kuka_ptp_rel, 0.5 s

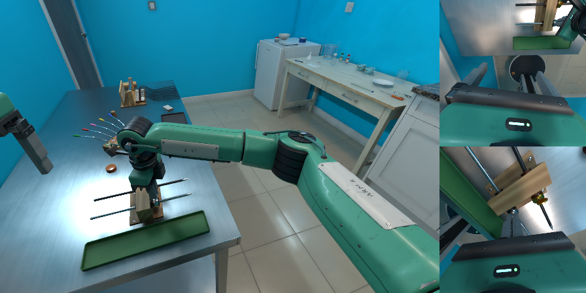R joints 83 -1 -85 77 -98 94 -1, 567 137 81, -1 0 -100, 98 -20 -1, 2. L joints 145 62 -118 119 122 -98 53, 432 312 327, 0 0 -100, 0 -100 0, 110. Torso joints 554. Camera 142 -8 560, 79 -10 -60, -12 -99 0

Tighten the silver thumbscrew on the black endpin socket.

R: PTP_REL {A1 -2.27, A2 -0.48, A3 2.96, A4 -0.39, A5 -2.79, A6 2.72, A7 56.01}
R: GRIP(0.0)
